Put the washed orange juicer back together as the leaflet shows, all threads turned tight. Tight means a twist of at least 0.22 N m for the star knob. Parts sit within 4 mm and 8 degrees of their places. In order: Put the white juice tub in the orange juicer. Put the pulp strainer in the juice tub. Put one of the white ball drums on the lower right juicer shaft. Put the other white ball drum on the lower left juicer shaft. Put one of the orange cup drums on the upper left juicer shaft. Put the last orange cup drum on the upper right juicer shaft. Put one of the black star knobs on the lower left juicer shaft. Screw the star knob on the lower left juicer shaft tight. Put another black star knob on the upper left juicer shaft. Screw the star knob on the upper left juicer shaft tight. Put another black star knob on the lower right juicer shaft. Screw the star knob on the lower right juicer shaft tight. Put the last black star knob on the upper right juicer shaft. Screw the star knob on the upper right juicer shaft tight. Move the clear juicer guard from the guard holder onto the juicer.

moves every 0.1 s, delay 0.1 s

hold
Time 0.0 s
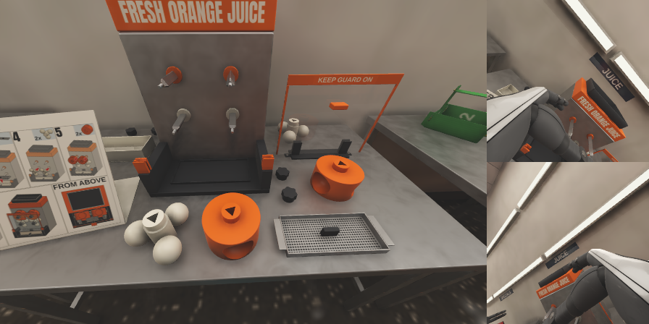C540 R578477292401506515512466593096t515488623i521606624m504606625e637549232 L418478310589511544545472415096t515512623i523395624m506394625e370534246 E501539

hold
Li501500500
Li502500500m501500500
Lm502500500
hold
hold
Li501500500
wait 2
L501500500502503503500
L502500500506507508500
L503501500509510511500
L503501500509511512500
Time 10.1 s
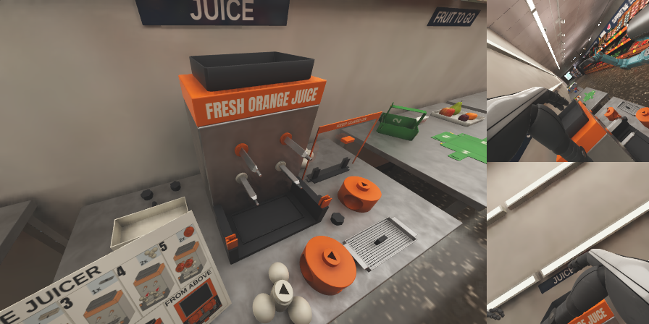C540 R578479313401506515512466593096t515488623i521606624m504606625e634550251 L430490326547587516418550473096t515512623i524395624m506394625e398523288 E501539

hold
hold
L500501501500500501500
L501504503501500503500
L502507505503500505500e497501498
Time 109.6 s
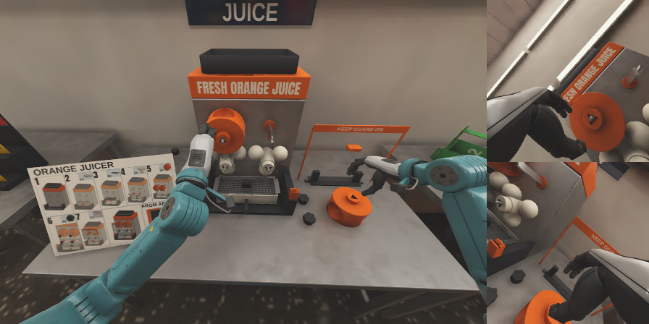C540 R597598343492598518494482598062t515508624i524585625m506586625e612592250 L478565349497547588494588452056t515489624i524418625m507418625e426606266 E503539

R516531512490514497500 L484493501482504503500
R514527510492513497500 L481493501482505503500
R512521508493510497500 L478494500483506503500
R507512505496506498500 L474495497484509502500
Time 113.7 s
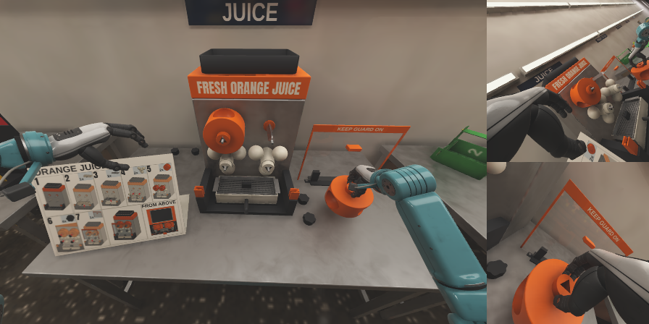C540 R597607345508598519531479593036t515523624i524574625m505574624e604598251 L432562335537582544447557437056t515489624i524418625m507418625e391591255 E503539

R465476486516506494500
R464478485516505494500
R463478485516504493500
R463479485517503492500
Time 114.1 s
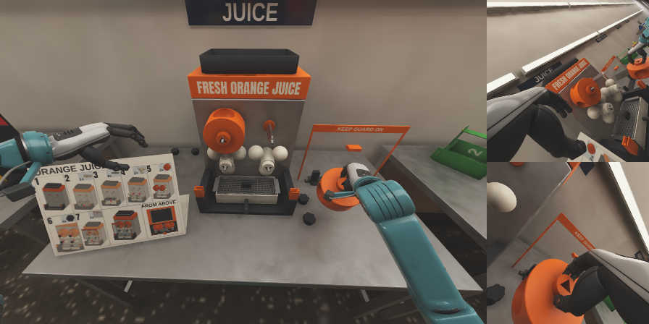C540 R583597340519589541537455582036t515523624i524574625m505574624e596605248 L432562335537582544447557437056t515489624i524418625m507418625e391591255 E503539

R463480484517502492500
R463481484517501492500
R464482485516499492500e486507492
R464483485516497492500e490505492
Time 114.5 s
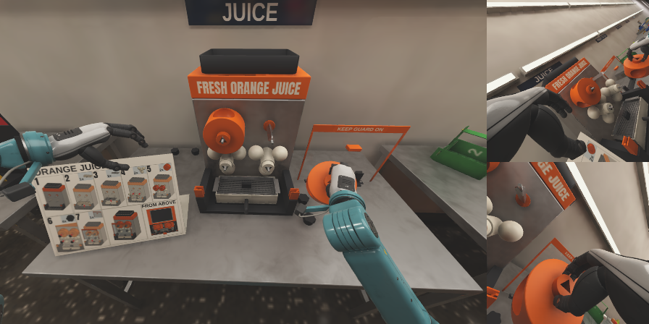C540 R567588334530574560533433566036t515523624i523574625m505573624e586610244 L432562335537582544447557437056t515489624i524418625m507418625e391591255 E503539

R465484484517496493500e492505491
R466485484517494493500
R467486485516492494500
R468487486516492495500
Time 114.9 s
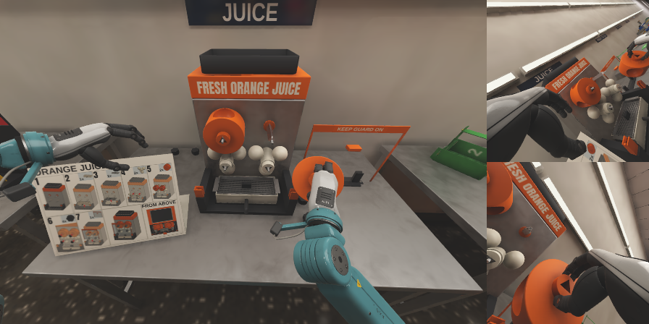C540 R552580328532554578521416550036t515523624i523573625m505573624e582612241 L432562335537582543447557437056t515489624i524418625m507418625e391591255 E503539

R470488487516491495500
R472489488516490495500e508498499
R474490490515490496500e509497503
R476490492515490497500t502533489e508496505
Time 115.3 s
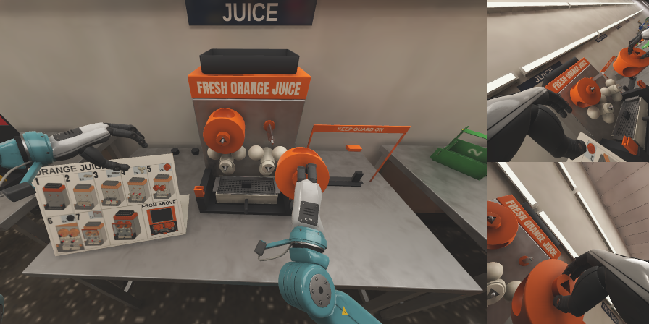C540 R538575323524533591509406531036t515522624i523573625m505573624e583612238 L432562335537582544447557437056t515489624i524418625m507418625e391591255 E503539

R478491494516490497500
R480492497515490498500
R483493506513490498500
R487495514511492498500
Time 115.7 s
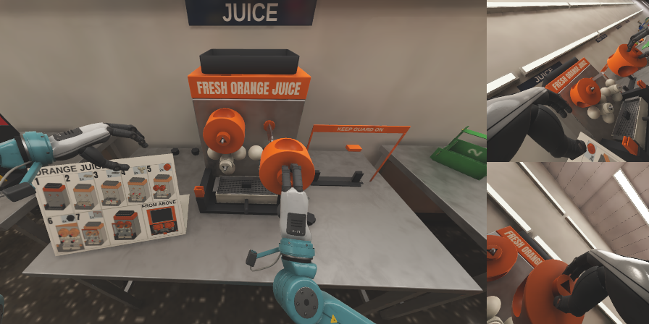C540 R528570321511511599502401511036t515522624i523573625m505573624e586611241 L432562335537582544447557437056t515489624i524418625m507418625e391591255 E503539

R494497519507495499500
R499498520503498500500
R501498514
hold
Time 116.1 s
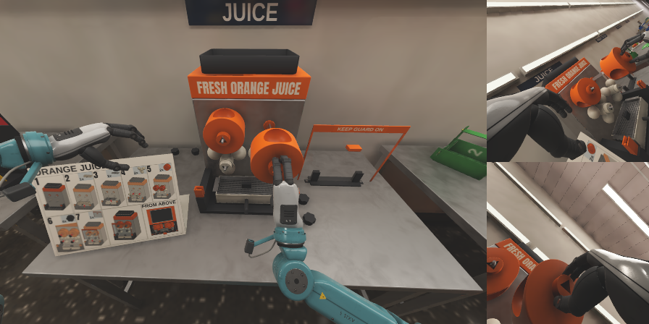C540 R524569328503501600500400501036t515522624i523573625m505573624e587609247 L432562335537582544447557437056t515489624i524418625m507418625e391591255 E503539

R500499501
hold
R500499500501500500500
hold
R500499500502500500500
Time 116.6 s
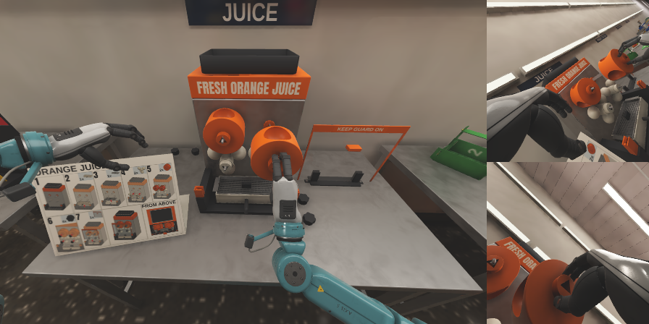C540 R524569330503501600500400501036t515522624i523573625m505573624e587608248 L432562335537582544447557437056t515489624i524418625m507418625e391591255 E503539

R500500506
R501501512503500500500
R501500514
R501499514
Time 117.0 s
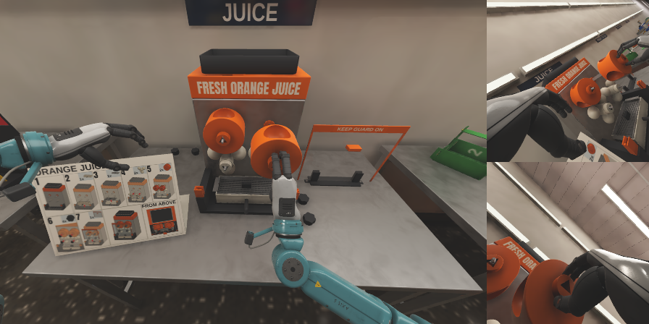C540 R524569332503499600500400499036t515522624i523573625m505573624e587608250 L432562335537582544447557437056t515489624i524418625m507418625e391591255 E503539

R501499514
R501499514
R500498513
R500499511
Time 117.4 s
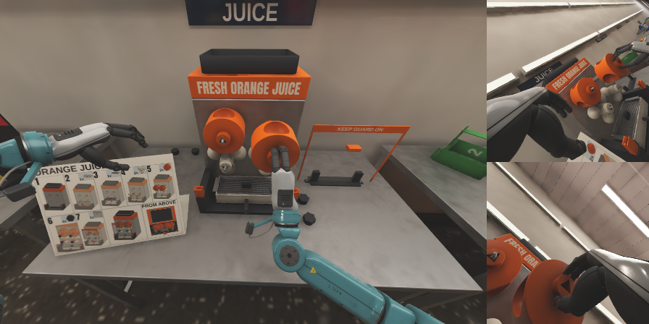C540 R525569339503498600500400498036t515522624i523573625m505573624e586607254 L432562335537582544447557437056t515489624i524418625m507418625e391591255 E503539

R500499507
R500499503501499500500
hold
R500499500501500500500
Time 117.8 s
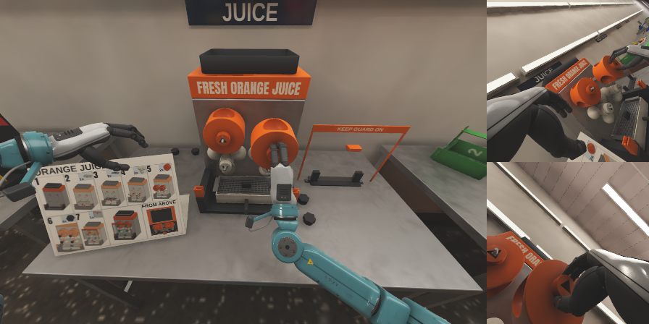C540 R525569342502498600501400498036t514522624i523573625m505573624e585606255 L432562335537582544447557437056t515489624i524418625m507418625e391591255 E503539

hold
hold
R501499508
R501499518
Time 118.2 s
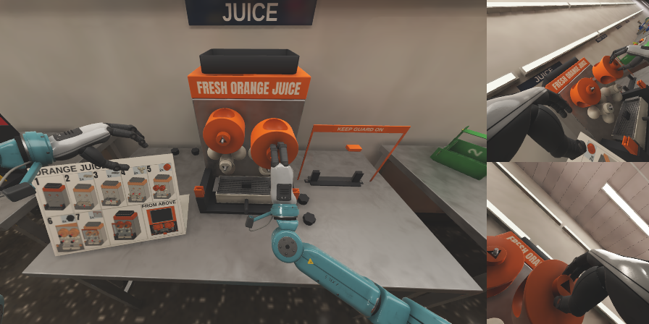C540 R525569342502498600501400498036t514522624i523573625m505573624e585606256 L432562335537582544447557437056t515489624i524418625m507418625e391591255 E503539

R501499525
R501498527
R501498527e495491518
R501499526e495491518
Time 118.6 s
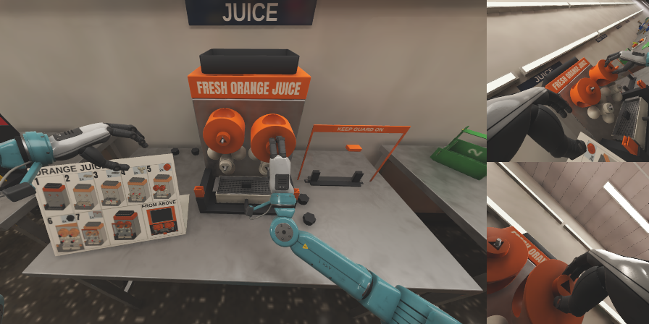C540 R525569352502498600501400498036t514522624i523573625m505573624e583604261 L432562335537582544447557437056t515489624i524418625m507418625e391591255 E503539

R500499523e494492515
R500499518e494494511
Re497496505
R500499500500500500500t502525493i499488497m501489497
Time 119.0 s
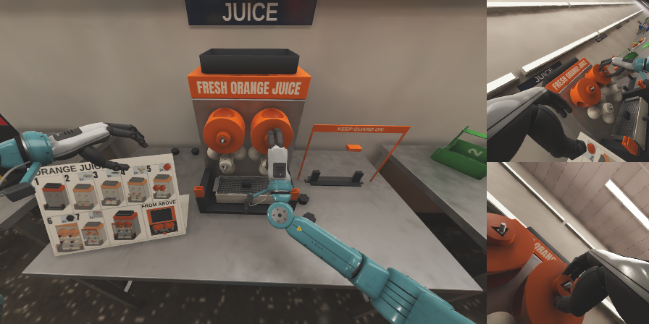C540 R525569362502498600501400498036t514522624i523573625m505573624e580601267 L432562334537582544447557437056t515489624i524418625m507418625e391591255 E503539

Rt501509498i500496499m500496499
Rt500499500i500501500m500501500
R500500500i500502500
Rt500499500i500503500m500502500
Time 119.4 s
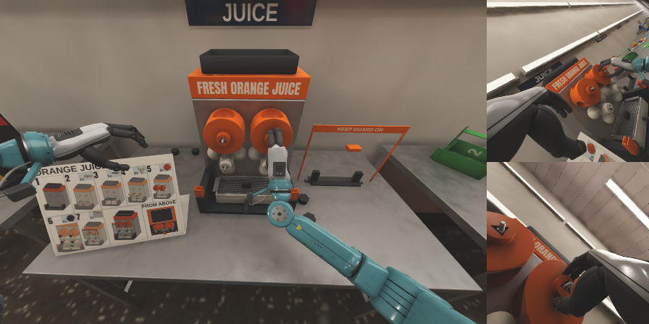C540 R525569362502499600501400499038t514520624i524573625m505573624e580601267 L432562335537582544447557437056t515489624i524418625m507418625e391591255 E503539

Ri500503500m500503500
Rt500495500i500506500m500506500
Rt501491500i500507500m500509500
Rt501491500m501506501
